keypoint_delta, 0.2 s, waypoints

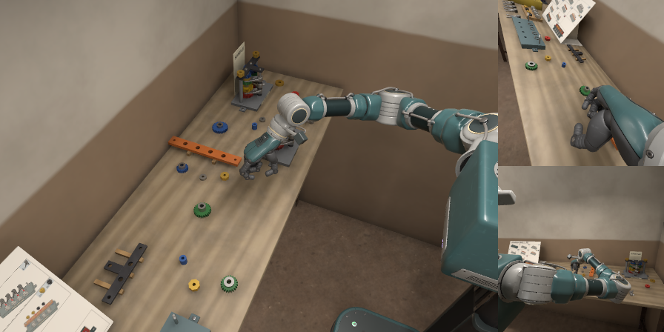R 31 805 684, 5 98 -20, -96 -1 -27, 18, tips 17 24 106, 17 70 108, 6 44 75, -10 41 66, -22 39 60. Base. Camera 924, 0 74 67, 100 0 0

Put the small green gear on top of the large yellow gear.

R482513436505499502497499499t500500500i500500500m500500500r500500500l500501499 B500500500
